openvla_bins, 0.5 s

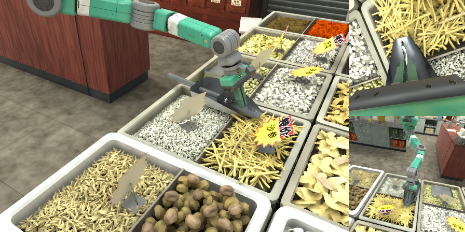R 240 -46 1084, 33 85 41, -66 52 -54, 5. Base. Camera 596, 0 -82 -57

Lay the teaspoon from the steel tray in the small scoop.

130 135 134 128 128 128 1 128 128 128
